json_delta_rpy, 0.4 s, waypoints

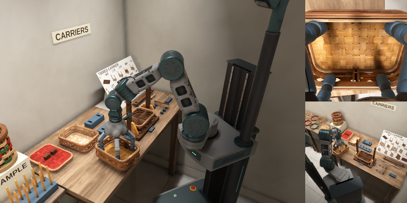R 497 -88 903, 1 0 -100, 29 96 0, 122, tips 0 -71 158, 71 0 158, 0 70 158, -70 0 158. Base. Camera 739 766 1646, -39 -78 -49, -90 44 2

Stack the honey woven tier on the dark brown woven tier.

{"arm": {"position": {"x": -100.4, "y": -10.7, "z": 29.6}, "rotation": {"roll": -0.1, "pitch": 0.5, "yaw": -20.5}, "grip": 0.98, "thumb": {"thumb_x": 0.0, "thumb_y": -15.5, "thumb_z": -3.1}, "index": {"index_x": 18.5, "index_y": 0.0, "index_z": -4.1}, "middle": {"middle_x": 0.0, "middle_y": 19.5, "middle_z": -4.7}, "ring": {"ring_x": -22.5, "ring_y": 0.0, "ring_z": -5.0}}, "base": {"forward": 0.2, "left": 0.0, "turn_left": 0.0}}
